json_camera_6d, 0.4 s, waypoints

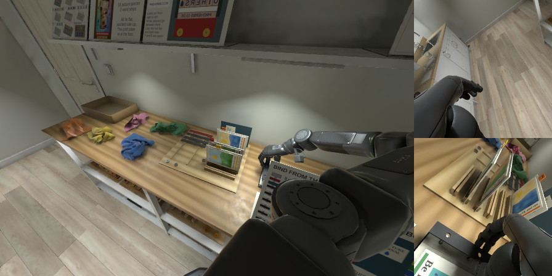R 306 139 705, 1 78 62, -89 -28 37, 17, tips 15 30 124, 24 62 125, 6 63 125, -10 42 56, -22 41 51. L -474 302 65, 0 78 62, 96 18 -22, 96, tips 15 12 123, 21 -106 124, 4 -106 125, -13 -107 122, -28 -104 102. Base. Head -43 39. Camera 620, 0 -78 -62
{"right": {"position": [0.306, 0.139, 0.705], "rotation": [-0.465, 0.554, -0.691, -0.885, -0.279, 0.372], "gripper": 0.017, "thumb": [0.015, 0.030, 0.124], "index": [0.024, 0.062, 0.125], "middle": [0.006, 0.063, 0.125], "ring": [-0.010, 0.042, 0.056], "little": [-0.022, 0.041, 0.051]}, "left": {"position": [-0.474, 0.302, 0.065], "rotation": [0.289, -0.597, 0.749, 0.957, 0.182, -0.224], "gripper": 0.096, "thumb": [0.015, 0.012, 0.123], "index": [0.021, -0.106, 0.124], "middle": [0.004, -0.106, 0.125], "ring": [-0.013, -0.107, 0.122], "little": [-0.028, -0.104, 0.102]}, "base": [0.000, 0.000, 0.000], "head": [-0.753, 0.673]}

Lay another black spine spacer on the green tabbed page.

{"right": {"position": [0.306, 0.142, 0.708], "rotation": [-0.464, 0.553, -0.692, -0.886, -0.278, 0.372], "gripper": 0.003, "thumb": [0.016, 0.042, 0.121], "index": [0.023, 0.056, 0.123], "middle": [0.007, 0.057, 0.122], "ring": [-0.011, 0.042, 0.056], "little": [-0.021, 0.041, 0.051]}, "left": {"position": [-0.475, 0.302, 0.065], "rotation": [0.295, -0.596, 0.747, 0.955, 0.186, -0.229], "gripper": 0.096, "thumb": [0.015, 0.012, 0.123], "index": [0.021, -0.106, 0.124], "middle": [0.004, -0.106, 0.125], "ring": [-0.013, -0.107, 0.122], "little": [-0.028, -0.104, 0.102]}, "base": [0.001, 0.000, 0.000], "head": [-0.751, 0.672]}
